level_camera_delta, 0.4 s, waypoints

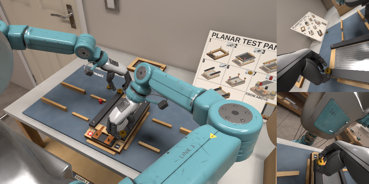R -53 546 400, 0 100 0, -88 0 -48, 19, tips 15 29 124, 24 64 125, 6 62 125. L -80 530 620, -1 100 1, -97 0 -23, 26, tips 16 -26 124, 24 -67 125, 6 -68 125. Base. Camera 614, 0 67 74, 100 0 0

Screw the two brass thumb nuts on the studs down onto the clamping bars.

R501500499500580500484t502510498i499496499m500497499 L501500499500423499506t499503500i500498500m500497500 B500500500
